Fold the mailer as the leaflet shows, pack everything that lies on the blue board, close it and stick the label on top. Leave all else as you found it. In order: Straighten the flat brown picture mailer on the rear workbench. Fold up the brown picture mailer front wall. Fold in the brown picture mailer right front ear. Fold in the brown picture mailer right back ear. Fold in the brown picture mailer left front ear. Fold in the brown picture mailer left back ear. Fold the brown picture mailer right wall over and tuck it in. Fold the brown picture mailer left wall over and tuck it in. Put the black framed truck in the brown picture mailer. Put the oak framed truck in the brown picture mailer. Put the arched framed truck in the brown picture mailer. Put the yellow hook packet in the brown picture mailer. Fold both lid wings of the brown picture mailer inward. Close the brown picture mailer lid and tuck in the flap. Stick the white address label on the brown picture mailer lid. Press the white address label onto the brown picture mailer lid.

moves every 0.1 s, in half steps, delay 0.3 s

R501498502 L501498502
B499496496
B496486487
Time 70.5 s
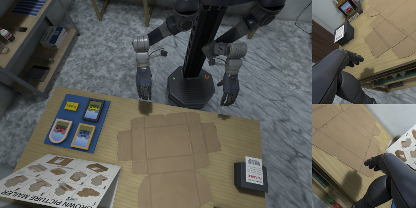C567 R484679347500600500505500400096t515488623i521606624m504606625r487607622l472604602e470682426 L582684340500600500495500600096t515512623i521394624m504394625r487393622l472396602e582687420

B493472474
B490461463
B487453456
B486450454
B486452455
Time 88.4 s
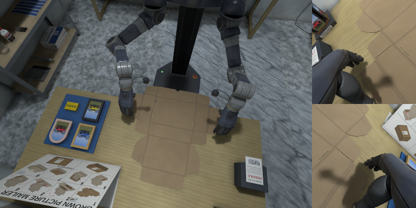C567 R461696331502598517488517402096t515488623i521606624m504606625r487607622l472604602e435671415 L577696306505598517528482594096t515512623i521394624m504394625r487393622l472396602e612689375

R586506554473482505500t500513500i500488500m500488500r500488500l501491504 L432510515494534506500t500497501m500501500r500504500l500503502
R585506552473480505500t500505500i500498500m500499500r500494500l501494502 L433512512494534506500t500490502i500505501m500502500
R584506550473480505500t500511501i500496500m500496500r500493500l501494502 L434510511494532506500t500498500i500502500m500503500
R585506552473482505500t500505500m500497500r500497500l500496501e509538523 L434510514494532506500t500493501i500503501
R585506552473482505500m500495500r500496500l500497501e511536519 L434510514494534506500t500487501i500507501m500505500
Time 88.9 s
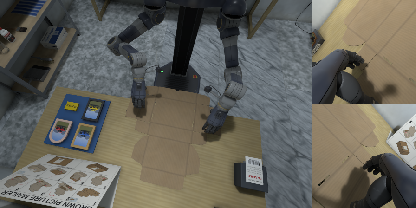C567 R478698340497600497500497400076t515501624i521591626m504593625r488594622l472595607e433680423 L564699308505599512550487586093t515507624i521400625m504399625r488399622l472399604e608691376

R585508552473480505500t500499500i501500500m500499500e516538519 L436510513494534506500t500503499i500499499m500501500
R584508550473480505500t500513499i500493500m500496500e519540516 L436510513494532506500i500497499m500499500
R584508550473482505500t499500500i500498500m500497500e523540512 L436512513494532506500
R581510549473482505500t500508500i500496500m500497500e527540514 L437518512494532506500
R574516546472482503500t500493500i500502500e523542526 L451532511495524503500
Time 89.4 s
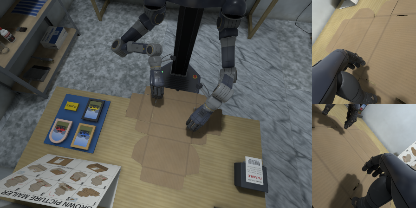C567 R501699353495595470519471406064t515508624i521587626m504588625r488586622l473588609e436691429 L545702311503600505575494566075t515495626i521407626m504403625r488401622l472401605e601692375

R563528539471484501500e515538545 L467546508497516502500
R538550524471488499500e498526571 L486544504
R515570510474492495500e485512588 L497532502
R504558507483494494500e488504566 L501518502
R503526505 L502514503
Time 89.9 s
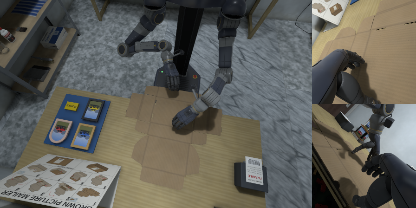C567 R522703365500583445535448422059t515511624i521585626m504585625r488586622l473588609e442703436 L530710313501600500589499545088t515505624i521401625m504401625r488401622l472401605e596694376

R500506500 Lm500499501
L504514502
hold
hold
R493500485498500501500 Lm500498502
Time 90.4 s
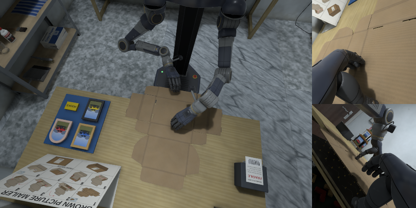C567 R524714366505575434536437431062t515508624i521585626m504585625r488586622l473588609e440705449 L529713313499600499590501544088t515505624i521401625m504402624r488401622l472401605e596696378

R490498471497498499500
R492488475 Lt500500501
R494476483
R497468488 Lm500497501
R499464491501502502500
